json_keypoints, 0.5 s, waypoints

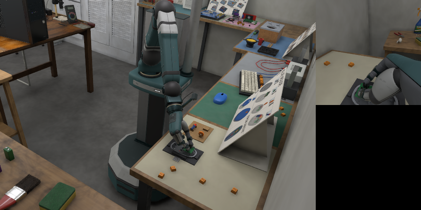R 515 438 44, 2 68 -73, 100 -2 1, 7, tips 15 31 125, 16 60 126, 7 45 63. Base. Camera 1291 665 720, -76 -37 -54, -48 87 8
{"arm": {"points": [513.0, 356.2, 131.7, 502.0, 438.2, 43.6, 529.0, 437.5, 43.8], "thumb": [15.3, 30.5, 124.5], "index": [16.0, 59.9, 125.8], "middle": [6.6, 45.1, 62.5]}, "base": [0.0, 0.0, 0.000]}

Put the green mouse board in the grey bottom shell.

{"arm": {"points": [512.1, 356.8, 121.2, 504.3, 438.0, 32.6, 524.3, 437.5, 32.7], "thumb": [16.3, 41.3, 121.5], "index": [17.6, 48.9, 122.0], "middle": [6.5, 45.2, 62.4]}, "base": [0.4, 0.0, 0.000]}
